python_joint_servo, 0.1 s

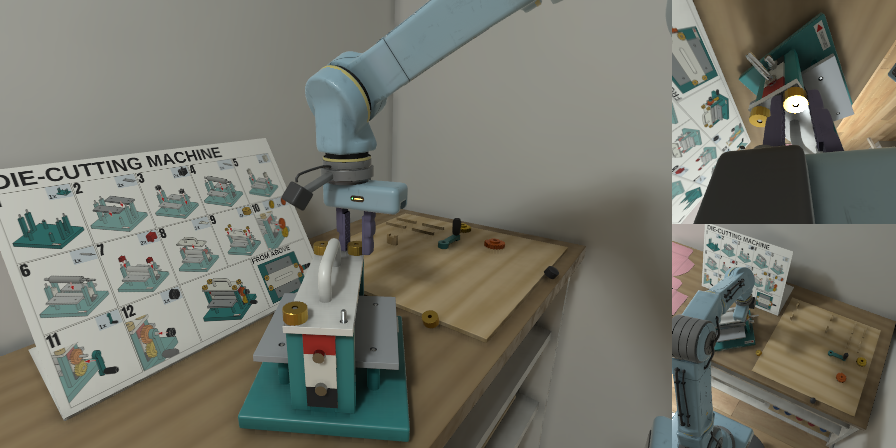R joints -10 23 0 97 -19 71 67, 546 84 144, 0 0 -100, -98 -22 0, 24. Torso joints 453. Base. Camera 227 464 336, 64 -70 -32, -75 -66 -3
arm.servo_j([-0.174, 0.399, -0.006, 1.690, -0.336, 1.237, 1.176])
arm.gripper.move(0.024)
torso.move(0.453)
base.move(0.000, 0.000, 0.000)

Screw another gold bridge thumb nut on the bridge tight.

arm.servo_j([-0.244, 0.401, -0.117, 1.693, -0.290, 1.240, 1.582])
arm.gripper.move(0.018)
